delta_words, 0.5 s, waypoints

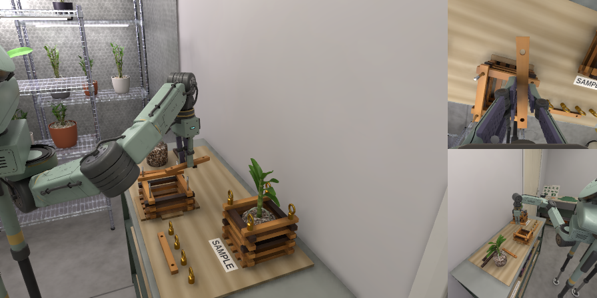R -109 458 926, 5 100 -4, 62 -6 -79, 17. Base. Camera 1454, 1 41 91, 100 -2 0

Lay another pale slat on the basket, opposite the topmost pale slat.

R left 53 down 9 near 59 cw 15 tipleft 1 close 8 B500500500
